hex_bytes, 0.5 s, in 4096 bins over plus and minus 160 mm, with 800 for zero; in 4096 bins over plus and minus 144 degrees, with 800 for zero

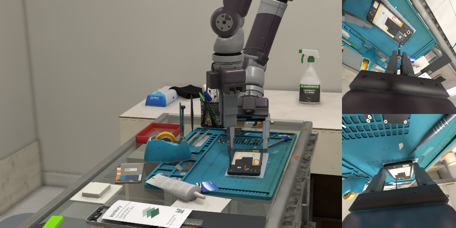R 178 459 1357, -12 80 -59, 98 0 -19, 74. L 118 356 1237, 0 100 0, 26 0 -97, 14. Base. Camera 486, -1 26 96, 100 3 0

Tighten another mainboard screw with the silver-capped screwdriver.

80080080080080080046D80C7DF8028027FFB15FFF800800800
